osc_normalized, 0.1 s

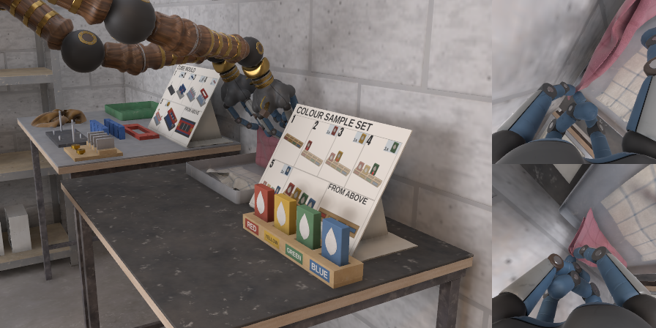R 968 41 157, 50 10 -86, -20 98 0, 0, tips 0 25 139, 12 0 178, 0 -24 97, -8 0 177. L 927 238 157, 51 10 -86, -2 -99 -13, 94, tips 0 139 161, 9 0 177, 0 26 113, -11 0 178. Base. Camera 374 -1431 487, 28 92 -26, 96 -30 -1

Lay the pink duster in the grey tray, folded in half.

[-0.053, -0.012, -0.071, -0.006, 0.022, 0.000, 1.00, 0.000, 0.000, 0.000, 0.000, 0.000, 0.000, 0.000, 0.000, 0.000, 0.000, 0.000, 0.000, -0.052, -0.013, -0.067, -0.006, 0.020, 0.001, 0.04, 0.000, 0.000, 0.000, 0.000, 0.000, 0.000, 0.000, 0.000, 0.000, 0.000, 0.000, 0.000, 0.000, 0.000, 0.000]
